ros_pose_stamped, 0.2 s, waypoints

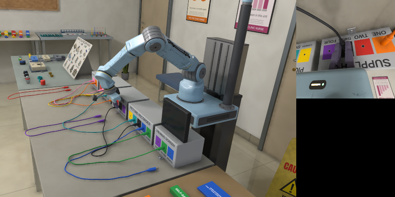R 506 -99 59, -34 0 -94, 0 -100 -1, 11. Base. Camera 1020 1116 630, -48 -80 -37, -87 49 7
pose: {position: {x: 0.5062, y: -0.0985, z: 0.0587}, orientation: {x: -0.985, y: -0.002, z: 0.171, w: 0.003}}
gripper: {position: 0.0111}
base: {forward: 0.0000, left: 0.0000, turn_left: 0.000}

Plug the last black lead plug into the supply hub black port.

pose: {position: {x: 0.4970, y: -0.0984, z: 0.0587}, orientation: {x: -0.985, y: -0.002, z: 0.173, w: 0.003}}
gripper: {position: 0.0000}
base: {forward: 0.0000, left: -0.0001, turn_left: 0.000}
